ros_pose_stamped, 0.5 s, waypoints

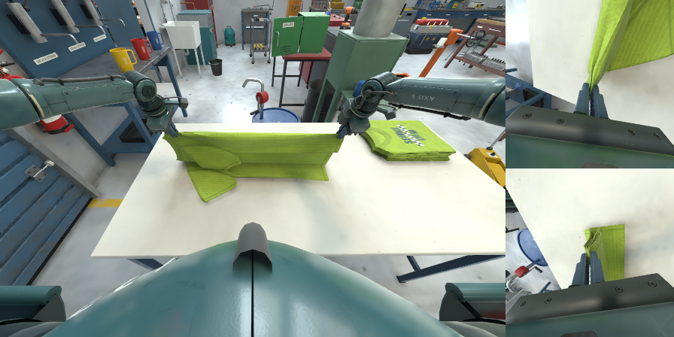R 622 -327 1009, 32 0 -95, -95 -1 -32, 5. L 629 294 1011, 33 0 -94, -94 1 -33, 5. Base. Head 0 48. Camera 108 0 1391, 67 0 -74, 0 -100 0
right_pose: {position: {x: 0.6219, y: -0.3272, z: 1.0086}, orientation: {x: -0.700, y: 0.696, z: -0.115, w: 0.116}}
right_gripper: {position: 0.0048}
left_pose: {position: {x: 0.6295, y: 0.2937, z: 1.0107}, orientation: {x: -0.694, y: 0.700, z: -0.119, w: 0.119}}
left_gripper: {position: 0.0049}
base: {forward: 0.0000, left: 0.0000, turn_left: 0.000}
head: {pan: -0.001, tilt: 0.839}

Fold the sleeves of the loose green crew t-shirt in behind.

right_pose: {position: {x: 0.5725, y: -0.3265, z: 0.9648}, orientation: {x: -0.696, y: 0.692, z: -0.135, w: 0.135}}
right_gripper: {position: 0.0027}
left_pose: {position: {x: 0.5854, y: 0.2946, z: 0.9665}, orientation: {x: -0.691, y: 0.696, z: -0.137, w: 0.136}}
left_gripper: {position: 0.0026}
base: {forward: -0.0001, left: 0.0000, turn_left: 0.000}
